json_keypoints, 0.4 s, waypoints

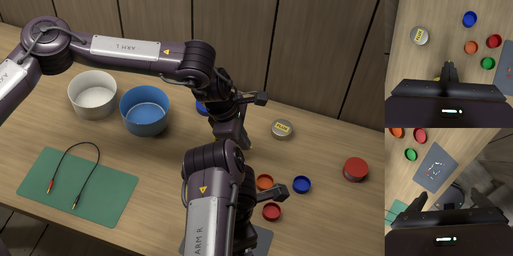R 509 -48 148, 0 0 -100, 0 -100 0, 110. L 672 191 56, 32 -23 -92, -59 -80 -1, 0. Camera 279 -422 1136, 23 53 -82, 91 -40 -1
{"right": {"points": [509.5, -48.3, 268.1, 509.4, 16.7, 148.1, 509.3, -113.3, 148.1]}, "left": {"points": [633.7, 218.4, 166.6, 666.4, 182.7, 56.3, 678.3, 198.9, 56.4]}}

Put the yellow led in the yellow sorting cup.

{"right": {"points": [509.6, -48.3, 267.9, 509.6, 16.7, 147.8, 509.6, -113.3, 147.9]}, "left": {"points": [598.0, 271.9, 157.6, 630.5, 234.8, 47.6, 644.0, 253.2, 47.8]}}
